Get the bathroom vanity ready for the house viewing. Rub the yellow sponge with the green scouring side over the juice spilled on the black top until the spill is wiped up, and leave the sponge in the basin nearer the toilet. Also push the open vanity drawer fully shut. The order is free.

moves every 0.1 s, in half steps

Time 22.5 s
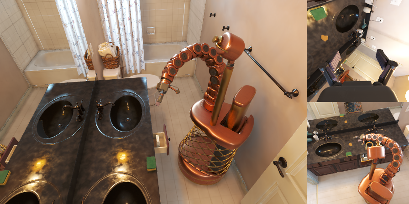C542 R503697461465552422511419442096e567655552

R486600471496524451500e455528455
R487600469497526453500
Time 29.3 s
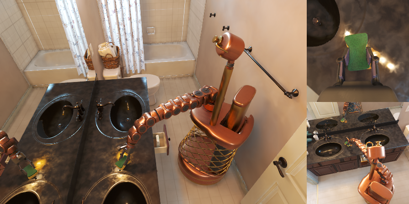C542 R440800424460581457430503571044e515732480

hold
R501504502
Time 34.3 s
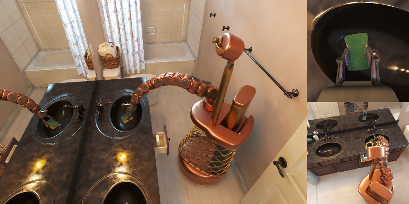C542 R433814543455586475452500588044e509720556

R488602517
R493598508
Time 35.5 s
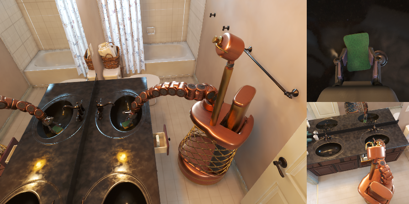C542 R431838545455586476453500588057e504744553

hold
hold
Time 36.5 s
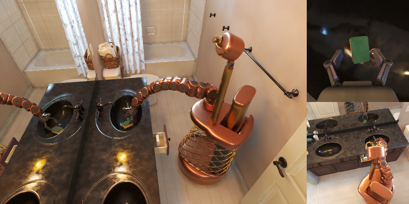C542 R433822546454585476453499588084e507732555

R538404513e540406536
R551412508
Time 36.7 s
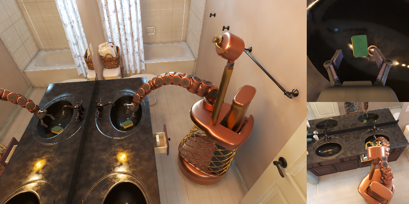C542 R438813547454585476453499588084e511722559

R562420494498498496500
R573432482499498494500
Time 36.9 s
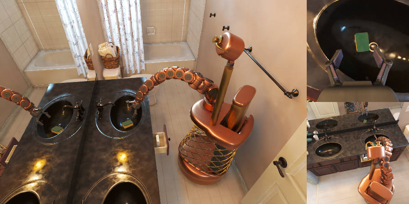C542 R445805546454585476453499588084e517712563

R583450461498498492500
R590468447497498490500
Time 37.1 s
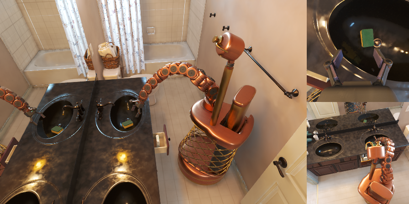C542 R454800541456586476453500588084e521703564

R589486436496498488500
R591496431498498487500
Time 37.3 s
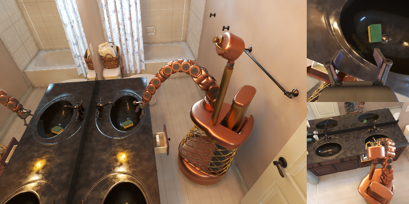C542 R461799536458587475453502588084e525698561

R587500428499498489500
R589498427497498490500
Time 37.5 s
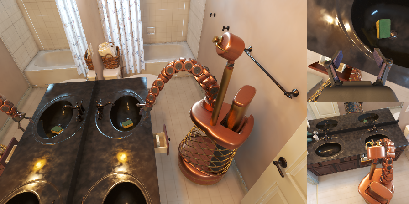C542 R472798526461589475452504588084e529694555

R589500427496498488500
R587498428496498488500
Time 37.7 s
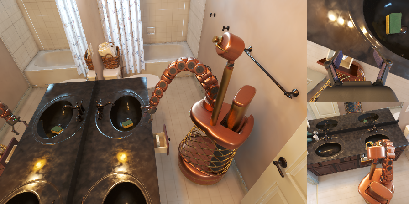C542 R479798521463589474453506588084e532691550

R589500427499498489500
R589500427499498489500
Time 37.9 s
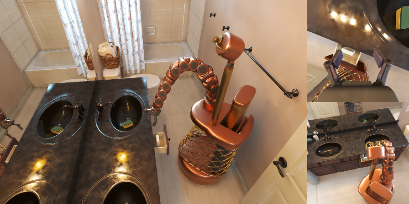C542 R488798513466590474452508588084e536688544

R589500427497498490500
R586496426497498490500
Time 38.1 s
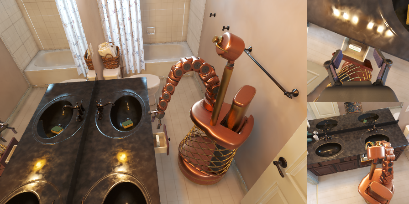C542 R500798504469591473452510587084e540686538

R591500426496498488500
R589500427497498490500
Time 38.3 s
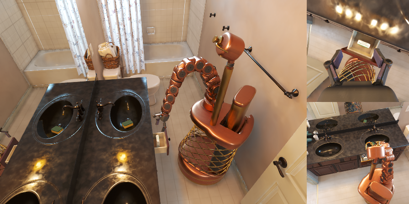C542 R509798496473592472452512587084e544685531

R589500427499498489500
R589502427499498489500
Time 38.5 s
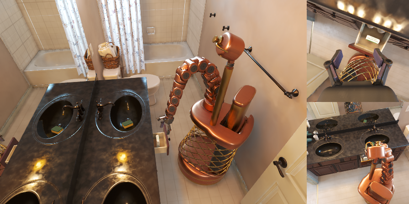C542 R518798488476593472452514587084e548683524

R585512429497498490500
R583528432497498490500
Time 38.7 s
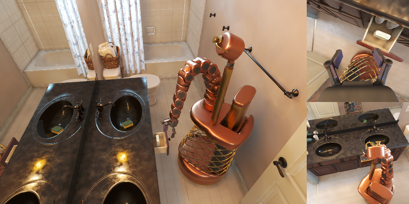C542 R527799481479593471452516586084e552683518

R576552442
R565574456499500494500
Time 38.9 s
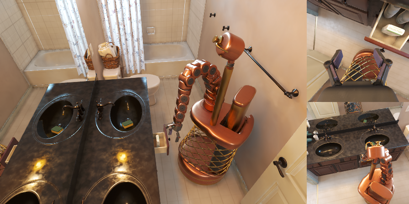C542 R533803476481594471452517586084e553687512

R545592473497500495500
R529604486
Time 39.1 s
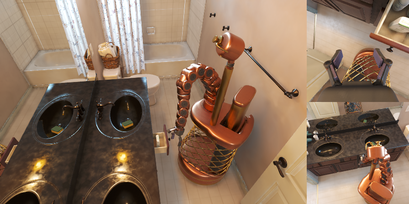C542 R539816472483594471453518586084e549696509

R516604496
R508596503
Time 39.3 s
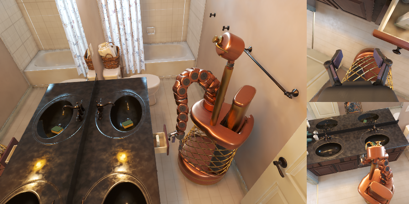C542 R540827472483594471453519586084e542709510

R503576505
R503554505
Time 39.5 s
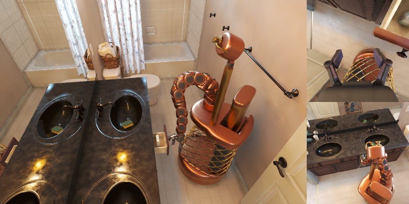C542 R541834472483594470453519586084e538718512

R500526504
hold
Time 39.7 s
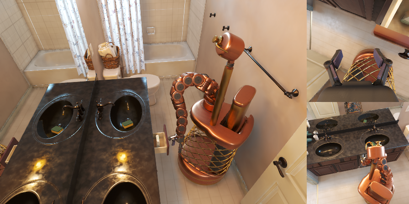C542 R541836473483594470453519586084e537723513

hold
R500500500
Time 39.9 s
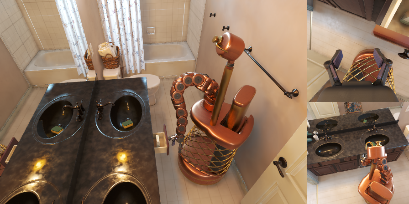C542 R541836473483594470453519586084e537723514

hold
R488500499
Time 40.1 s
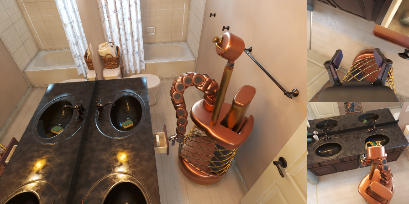C542 R540836473483594470453519586084e537723513

R471500496501500502500
R462500494499500503500
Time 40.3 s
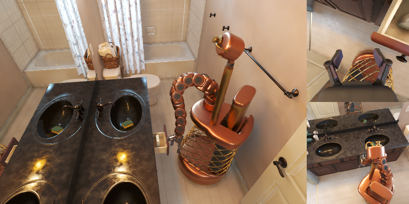C542 R537836472482594470453518586084e536722513

R460500495498500505500
R449500496498502510500
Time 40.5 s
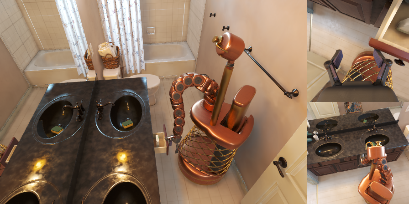C542 R533837472481593470452518586084e535722513

R435500494496502515500
R426502494496502520500
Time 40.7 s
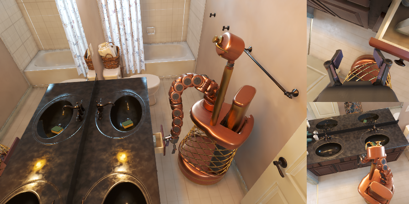C542 R527837471477592469452517586084e534723514

R421502494497502521500
R420504493500504522500
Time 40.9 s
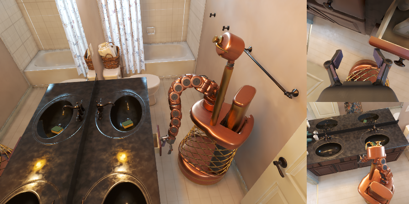C542 R517837470468589469452513587084e533725515

R420506491503504523500
R427506492503504523500
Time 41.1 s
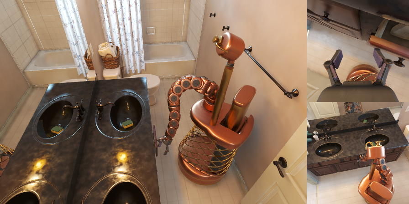C542 R508838469460587470452508588084e532728513

R437504493504504522500
R450500494504504518500
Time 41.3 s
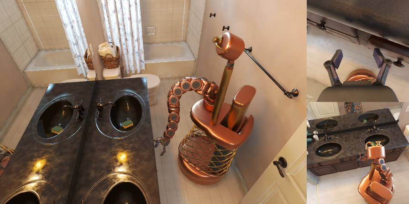C542 R503839469455585472453505588084e531730511

R462500494504502512500e498504470
R477500498501500506500
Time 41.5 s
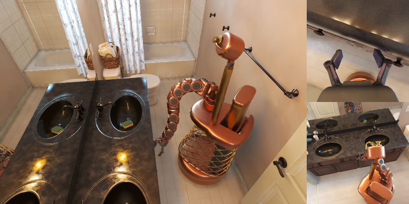C542 R498839468451583473454501589084e531730508

R486502498
R491500500501500502500
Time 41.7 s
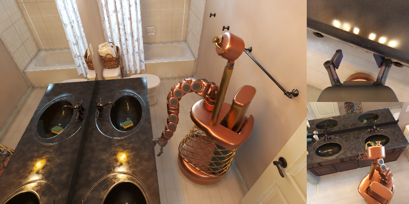C542 R497839468450583473454501589084e531731507

R491500500
hold
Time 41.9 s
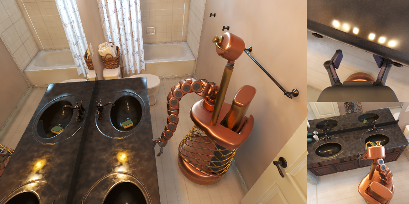C542 R497839468450583474455501589084e531731507

hold
hold
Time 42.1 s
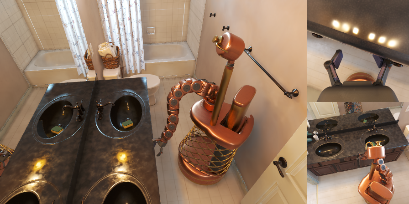C542 R497839468450583474455501589084e531731507

R518496500497496495500
R542490504496494488500
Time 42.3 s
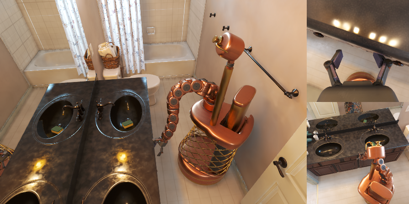C542 R498838468451583473455502589084e531730508

R557470516498494483500
R554448529504496480500
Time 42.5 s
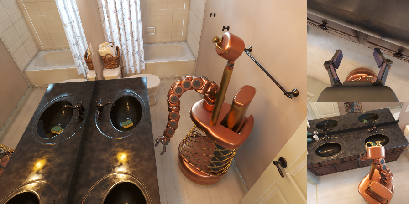C542 R505834470458586472453506588084e532726511

R537424538510498484500
R520416541513500487500e536386482
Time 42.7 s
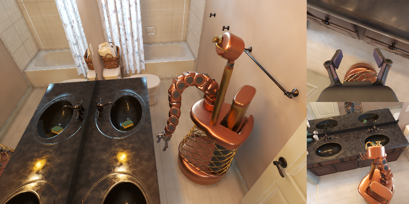C542 R509826474462589475453505588084e534716511

R508414538514502488500e540392478
R504424536513502489500e547404468
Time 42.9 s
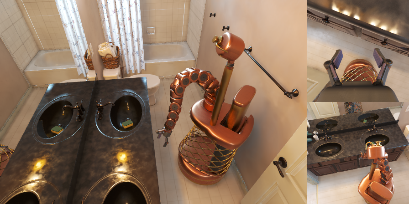C542 R510817478465591479454502589084e538705510

R503434528511502490500e549422455
R503448523509502491500
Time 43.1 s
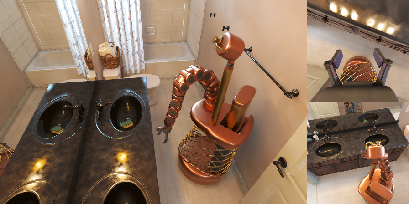C542 R510811481468593483454501589084e543696507

R501466511
R501486506503500496500
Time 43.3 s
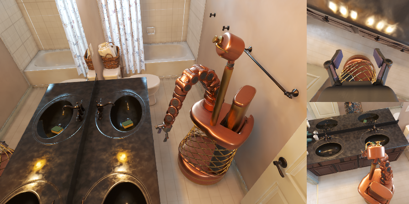C542 R510808482469594484454500589084e547692504

hold
hold
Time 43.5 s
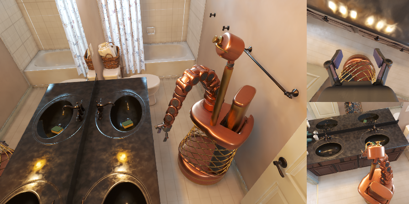C542 R510808482470594484454500589084e548692502

hold
hold
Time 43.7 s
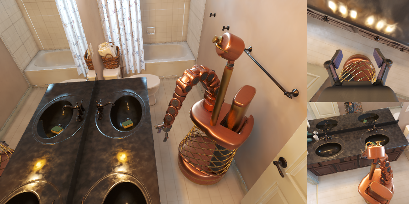C542 R510808482470594484454500589084e548692502

hold
hold
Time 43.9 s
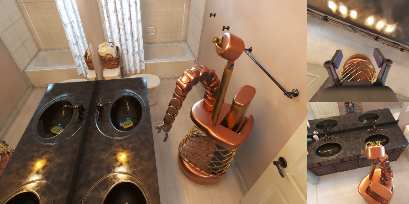C542 R510808482470594484454500589084e548692502

hold
hold
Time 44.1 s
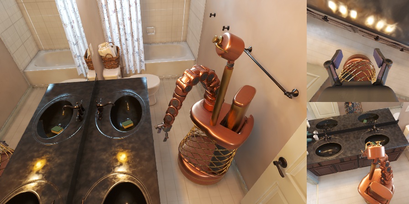C542 R510808482470594484454500589084e548692502

hold
hold
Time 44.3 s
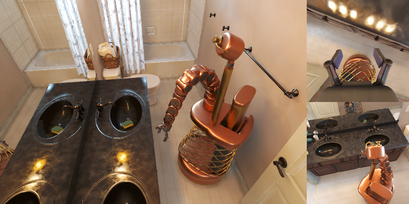C542 R510808482470594484454500589084e548692502

hold
hold
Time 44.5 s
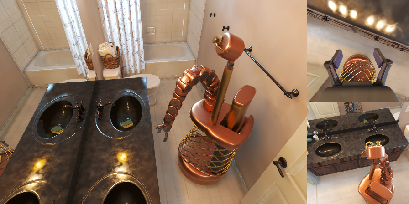C542 R510808482470594484454500589084e548692502

hold
hold
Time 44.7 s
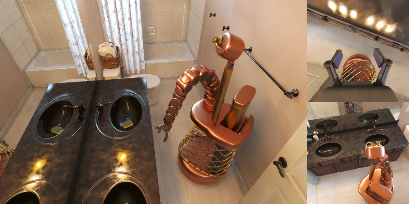C542 R510808482470594484454500589084e548692502

done
